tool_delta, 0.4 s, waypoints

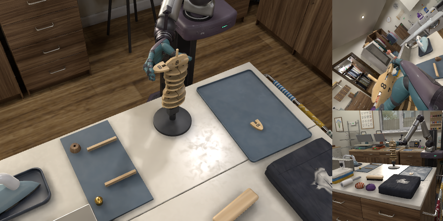R 31 767 858, 56 3 -83, -83 -6 -56, 96, tips 15 -25 116, 21 121 114, 4 117 117, -12 115 117, -28 112 97. Base. Camera 1950, 1 75 66, 100 -1 0

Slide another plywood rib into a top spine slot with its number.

R500502499499501500500t501500500i500497502m500501501r500503498l500503498 B500500500
